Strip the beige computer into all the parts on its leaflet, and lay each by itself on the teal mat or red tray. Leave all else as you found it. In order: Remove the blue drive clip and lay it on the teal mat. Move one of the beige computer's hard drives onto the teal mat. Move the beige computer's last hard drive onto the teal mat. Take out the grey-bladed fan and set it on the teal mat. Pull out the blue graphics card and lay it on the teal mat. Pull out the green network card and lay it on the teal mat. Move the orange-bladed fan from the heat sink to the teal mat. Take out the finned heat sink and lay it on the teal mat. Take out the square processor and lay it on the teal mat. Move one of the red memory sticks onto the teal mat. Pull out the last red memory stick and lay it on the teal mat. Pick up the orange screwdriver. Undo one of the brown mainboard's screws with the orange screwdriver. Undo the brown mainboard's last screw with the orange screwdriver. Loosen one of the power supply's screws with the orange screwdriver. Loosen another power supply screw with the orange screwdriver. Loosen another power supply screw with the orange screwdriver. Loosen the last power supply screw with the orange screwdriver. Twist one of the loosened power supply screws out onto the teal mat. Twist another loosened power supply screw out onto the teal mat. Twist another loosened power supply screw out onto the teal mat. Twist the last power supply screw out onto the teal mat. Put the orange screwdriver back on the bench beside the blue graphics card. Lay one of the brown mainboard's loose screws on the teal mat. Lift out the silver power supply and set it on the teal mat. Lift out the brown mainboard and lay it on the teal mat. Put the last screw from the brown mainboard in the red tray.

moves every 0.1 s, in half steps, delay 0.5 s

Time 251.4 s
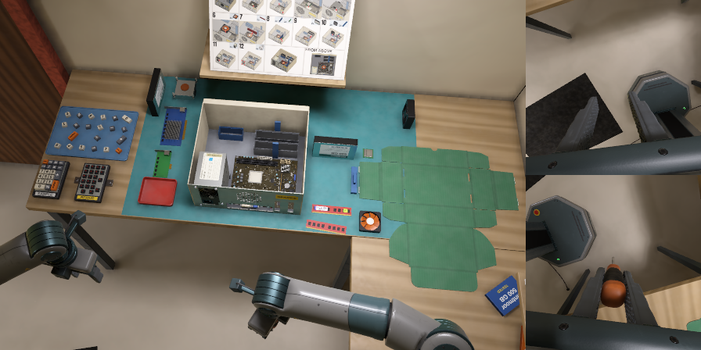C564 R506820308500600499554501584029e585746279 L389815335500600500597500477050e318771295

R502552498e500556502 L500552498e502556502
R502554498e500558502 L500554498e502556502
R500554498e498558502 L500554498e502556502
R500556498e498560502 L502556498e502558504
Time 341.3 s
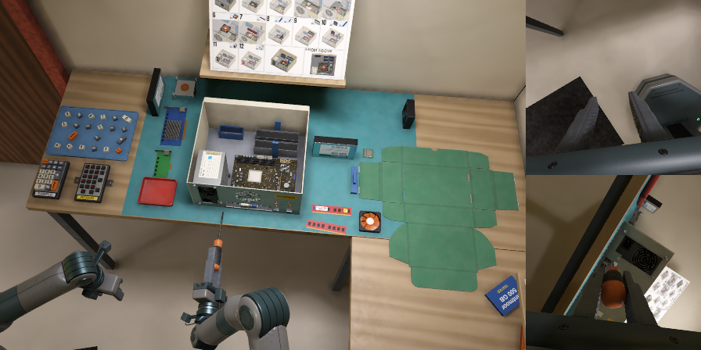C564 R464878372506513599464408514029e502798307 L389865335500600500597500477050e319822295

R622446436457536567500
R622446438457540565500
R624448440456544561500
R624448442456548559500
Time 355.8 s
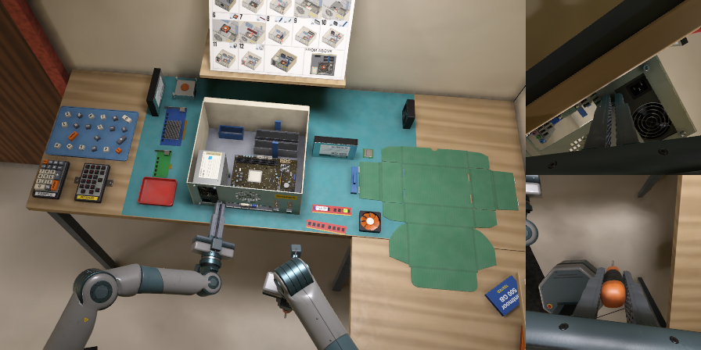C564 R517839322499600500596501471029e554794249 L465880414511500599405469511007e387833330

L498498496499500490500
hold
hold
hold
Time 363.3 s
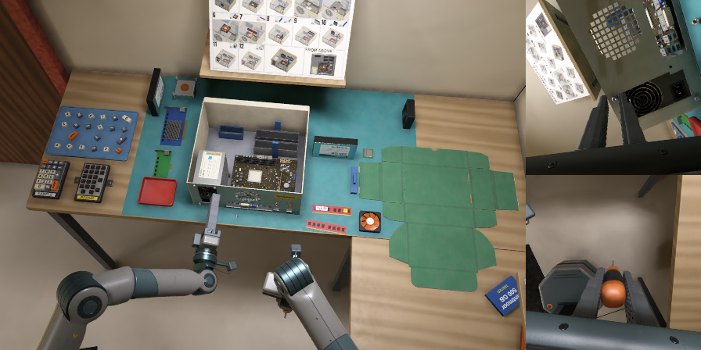C564 R517839322499600500596501471029e554794249 L464851408511500599470595503017e391800317

hold
hold
hold
hold
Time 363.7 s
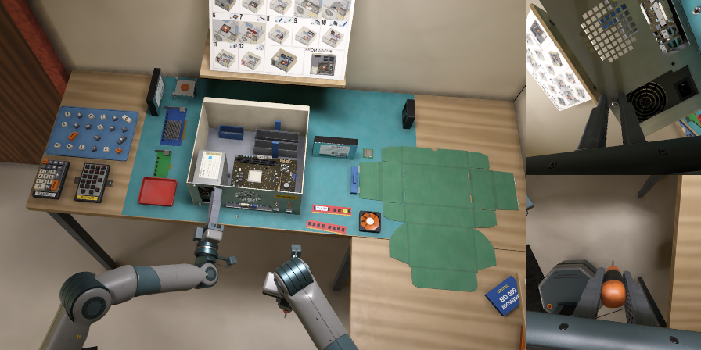C564 R517839322499600500596501471029e554794249 L465851413511500599462592504017e393801317

L498496498500500500483
hold
hold
hold
L498494498497500474500
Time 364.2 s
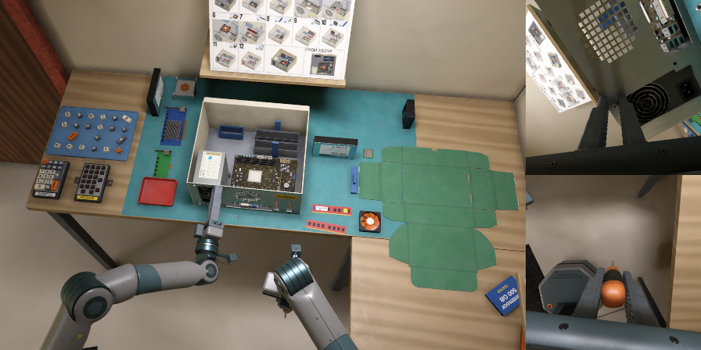C564 R517839322499600500596501471029e554794249 L465851415511500599461592504017e393802318

L498490498493500430500
L498488496489500387500e451550547
L496486496486500361500e439566556
L494486497485500349500
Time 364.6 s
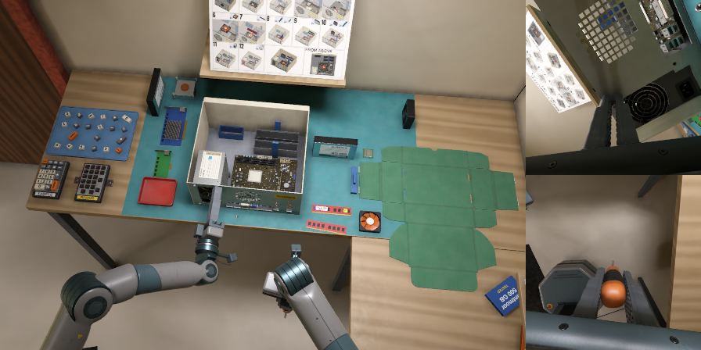C564 R517839322499600500596501471029e554794249 L465851415511500599461592504008e393802318

L492486497482500345500
L490488497482500343500
L487488495482500343500e454578539
L485490495484500345500e468554525
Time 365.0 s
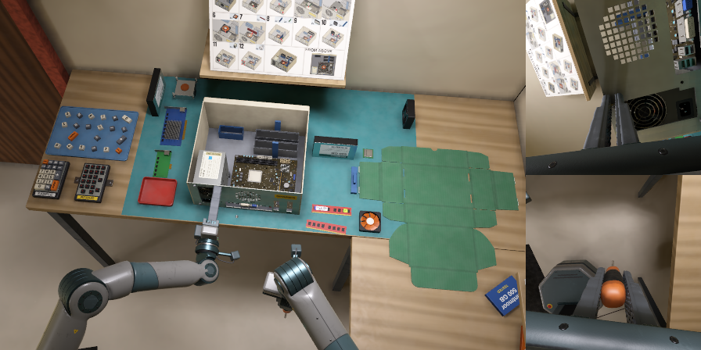C564 R517839322499600500596501471029e554794249 L465850414511500599498600500008e390805321

L485494495484500347500e481526512
L485496495483500349500e488508505
L485498495483500351500e494504503
L487500495483500351500e496504502
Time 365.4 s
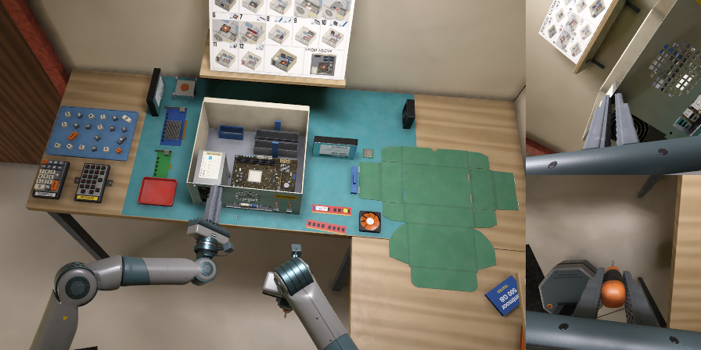C564 R517839322499600500596501471029e554794249 L464849415511500599573567492008e380816329

L487502495483500353500e498504502
L489504495483500353500e500500500
L491506495483500351500e502500500
L493506495483500351500e504502500
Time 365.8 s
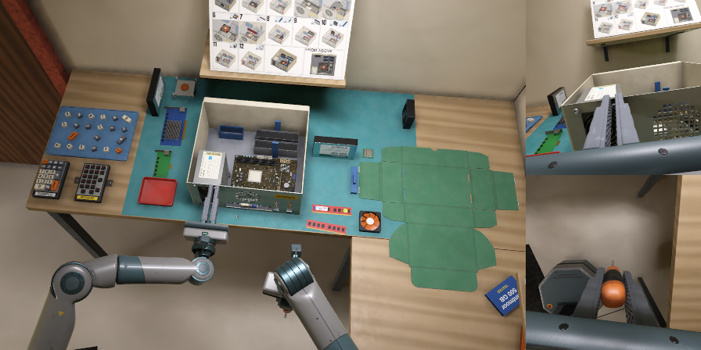C564 R517839322499600500596501471029e554794249 L463848415511500599599490489008e375822332

L495506494483500351500e506502499
L497506494485500351500e508506499
L499506494485500351500e512506499
L501506494485500351500e512502497
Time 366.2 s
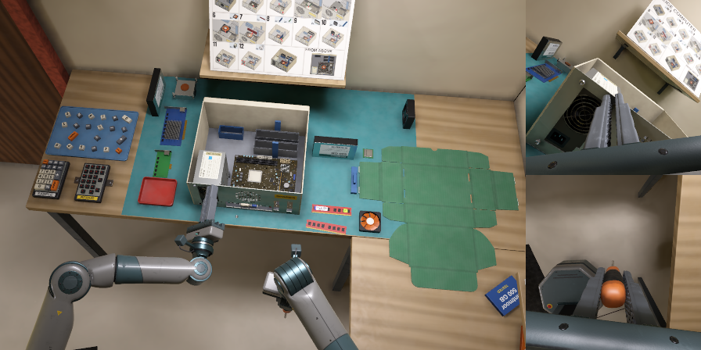C564 R517839322499600500596501471029e554794249 L461849415511500599560421493008e374822333

L503504494485500349500e512504497
L505502493484502347500e514506499
L507500493484500345500e514506497
L507498493484500345500e514510499
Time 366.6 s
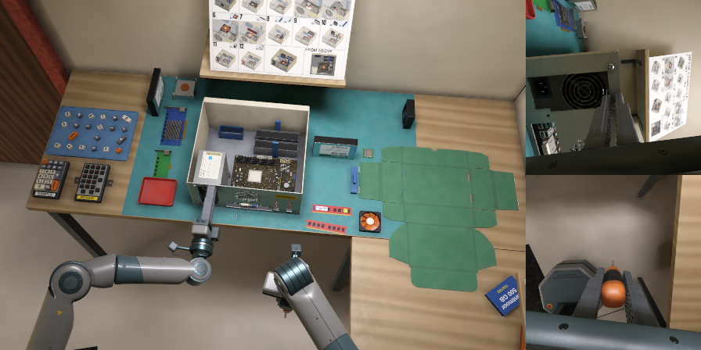C564 R517839322499600500596501471029e554794249 L461851415511500599483401502008e374822333

L510496495482500345500e516510498
L508494497485500349500e516510498
L506494497489500387500e512508499
L502494496495500432500
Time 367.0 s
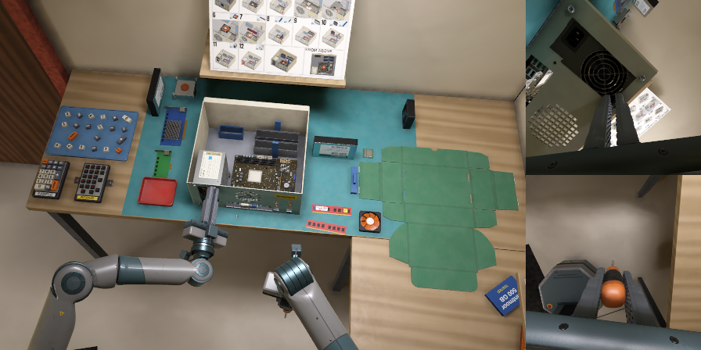C564 R517839322499600500596501471029e554794249 L462852415511500599416446509008e375823333

hold
L498496496
hold
hold
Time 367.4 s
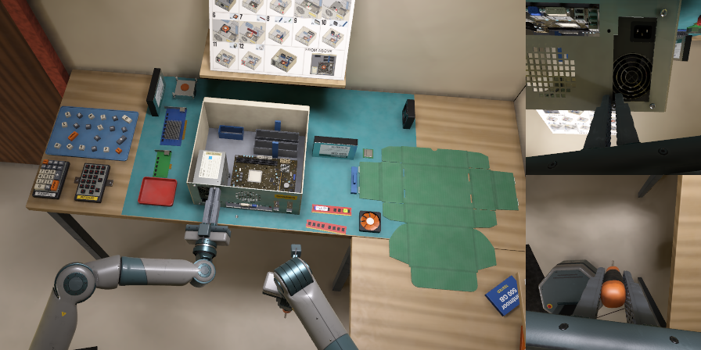C564 R517839322499600500596501471029e554794249 L463852414511500599404526510008e376823332

hold
L497498488500500504500
L496500480499500514500
L496508476500502542500e511470489
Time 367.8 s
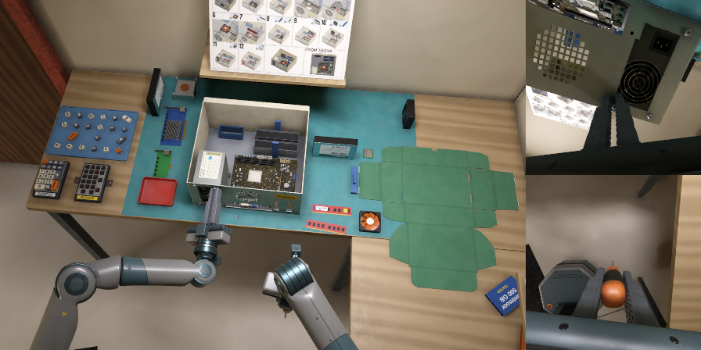C564 R517839322499600500596501471029e554794249 L464852414511500599411545510008e377824332

L494518481501502574500e522452480
L497530486503504604500e535440470
L497536490503504624500e547438463
L499540492502506635500e554442458
L501542492502508639500e560446454
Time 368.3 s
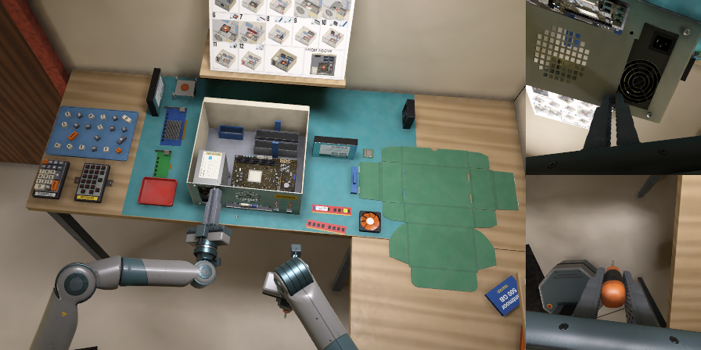C564 R517839322499600500596501471029e554794249 L464852413511500599410543510008e377823332

L503540492502512639500e565450451
L507538491502514639500e565460451
L509536489502516637500e542486474
L511534487501516633500e529502485
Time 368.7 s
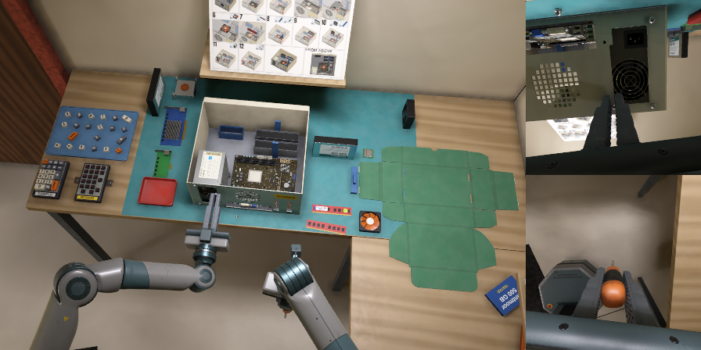C564 R517839322499600500596501471029e554794249 L463856411512504599401496512008e381815328

L511534487501520629500e510518503
L509536489501522627500e509520505
L505538489501526625500e501522510
L503538492503528624500e499524512
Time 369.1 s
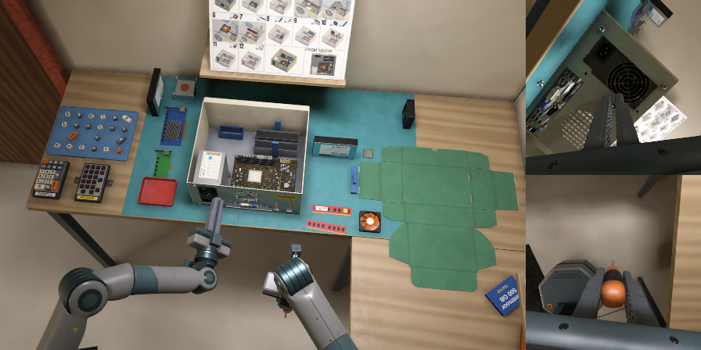C564 R517839322499600500596501471029e554794249 L465863410512511599431429516008e390806321

L499538494503530624500e495526515
L498538496503532624500e505518506
L498538498503534624500e505518506
L498538498502536622500e501524510
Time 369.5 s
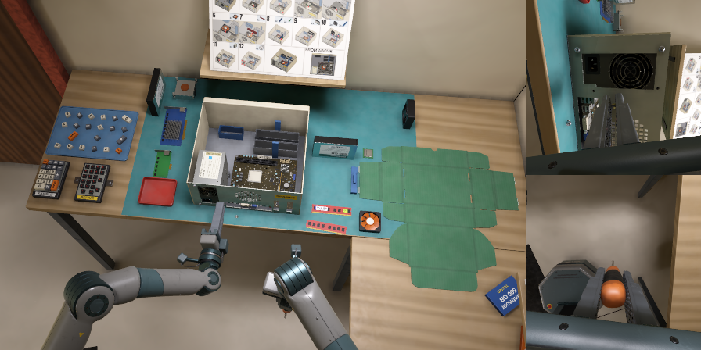C564 R517839322499600500596501471029e554794249 L466869408511519598497402519008e393806319

L498538498502536618500e499526512
L496534496501532604500e493530515
L498528496501528584500e490532517
L498524496499518554500e488536519
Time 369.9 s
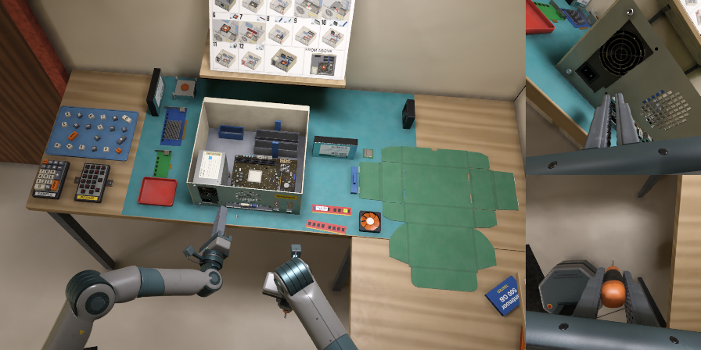C564 R517839322499600500596501471029e554794249 L467875407511525596562422513008e393809321

L498522498501510528500e490538519
Le493528513
hold
hold
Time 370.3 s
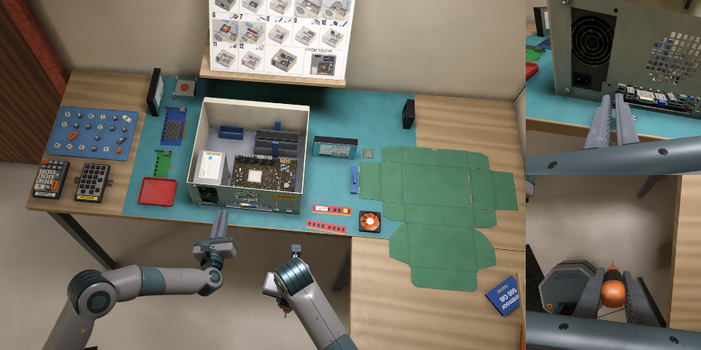C564 R517839322499600500596501471029e554794249 L467882407511532594597476497008e393812322

hold
L498498498500500502510
L498498498500500502509
hold
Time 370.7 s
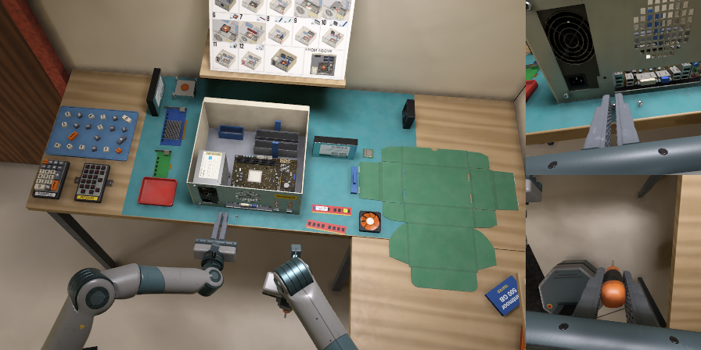C564 R517839322499600500596501471029e554794249 L467886407510534593599499489008e391816325

hold
hold
hold
L496484484502502502500e488502505
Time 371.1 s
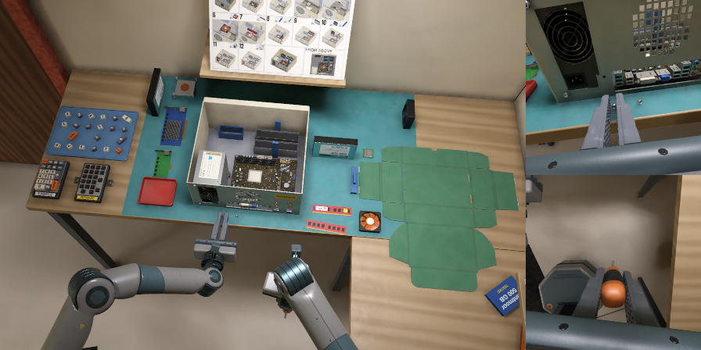C564 R517839322499600500596501471029e554794249 L467886407510534593599500489018e390817325

L493468473503504510500e477500510
L485452471512514537500e469492511
L476442478521522566500e467486509
L467434491529528592500e478468498
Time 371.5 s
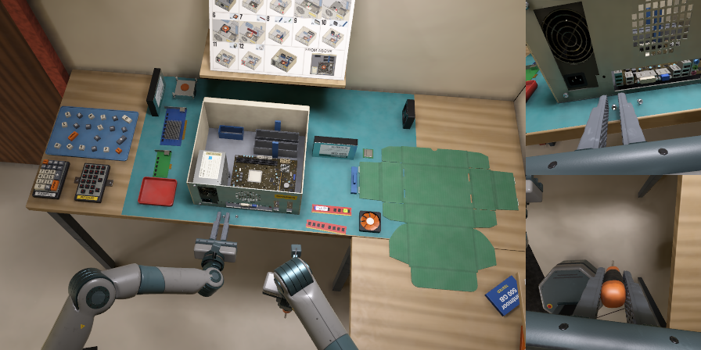C564 R517839322499600500596501471029e554794249 L467886407510534593599500489017e391817325

L460430504533530607500e479462494
L457428512536530615500e479460492
L454428519536526619500e475464494
L452428519536522621500e479462492
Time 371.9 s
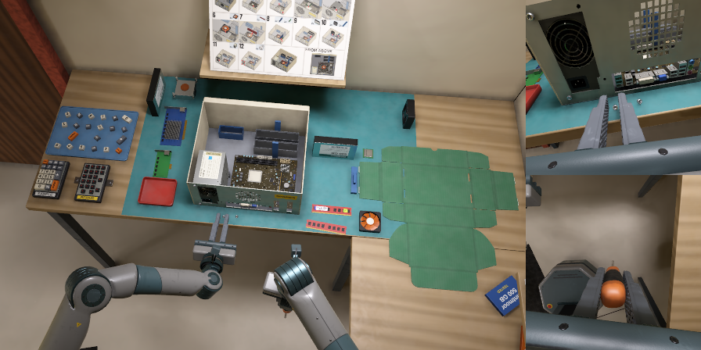C564 R517839322499600500596501471029e554794249 L466883404510533594599507487017e388816326

L454426519537518623500e483462490
L455426517537514623500e486460485
L455426515536510621500e494454479
L459430510533508611500e507448469
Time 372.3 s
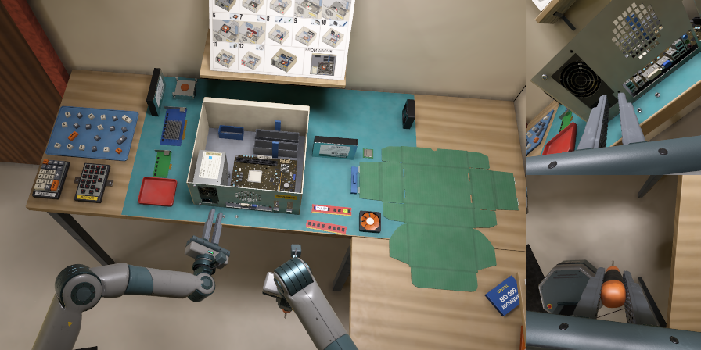C564 R517839322499600500596501471029e554794249 L461873404511523597578558477017e384810326

L463438508528504596500e516446464
L474456505519502564500
L484474502
hold
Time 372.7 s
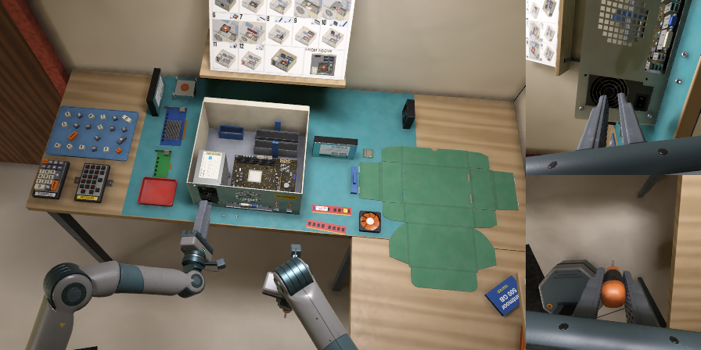C564 R517839322499600500596501471029e554794249 L454862407511511599522597487017e380803324

hold
hold
hold
hold
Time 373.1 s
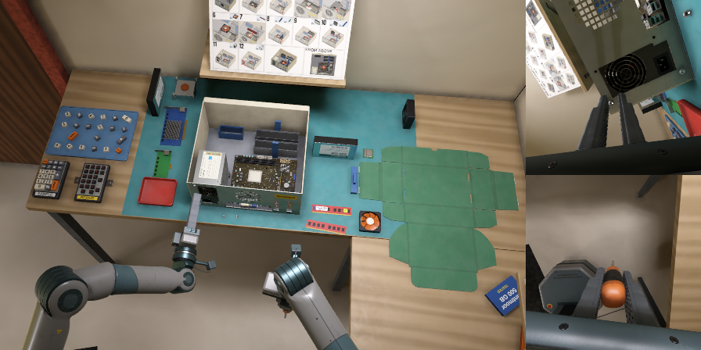C564 R517839322499600500596501471029e554794249 L449852409512501599468595503017e381794319

hold
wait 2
L501500510503498508500
L502500524504498516500
L503500532504498520500
